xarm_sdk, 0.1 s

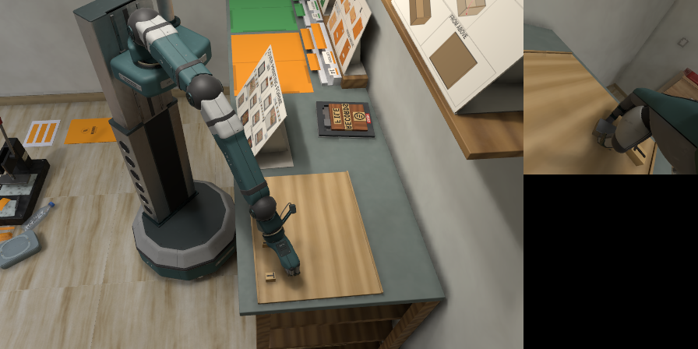R 775 -158 32, 8 16 -98, 89 -46 0, 11, tips 14 28 124, 15 64 126, 6 44 67. Base. Camera 1058 -658 1172, -40 49 -77, 77 63 0
arm.set_servo_cartesian([774.8, -158.1, 31.9, 179.9, -10.1, 62.5])
arm.set_gripper_position(101)
arm.move_thumb(13.8, 27.6, 124.4)
arm.move_index(15.3, 64.3, 125.6)
arm.move_middle(6.4, 43.8, 66.7)
base.move(0.0, 0.0, 0.0)

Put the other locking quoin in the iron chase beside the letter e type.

arm.set_servo_cartesian([774.8, -158.8, 33.5, 179.8, -11.8, 60.5])
arm.set_gripper_position(0)
arm.move_thumb(16.7, 33.6, 123.4)
arm.move_index(15.4, 58.6, 124.4)
arm.move_middle(6.3, 43.8, 66.5)
